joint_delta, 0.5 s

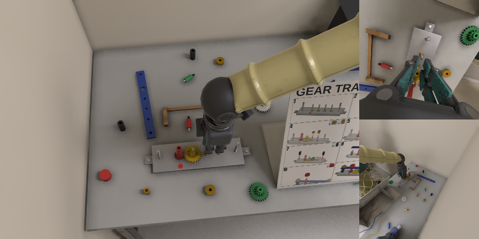R joints 117 15 52 106 -70 -56 1, 670 57 74, 1 0 -100, -97 26 -1, 14. Torso joints 604. Camera 392 237 829, 44 -14 -89, -34 -94 -2

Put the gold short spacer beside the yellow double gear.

R494496492498494510503493
